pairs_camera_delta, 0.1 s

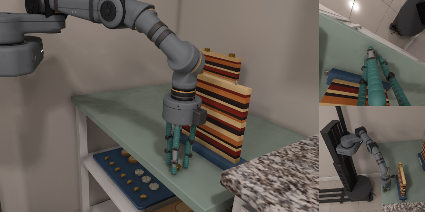R 49 163 805, -6 94 34, -96 3 -26, 42. Base. Camera 442, 5 -94 -34

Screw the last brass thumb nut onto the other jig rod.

position x=+0 y=+4 z=+1 rotation rx=-0.1 ry=+0.1 rz=-0.1 | base forward=+0 left=+0 turn_left=+0.0
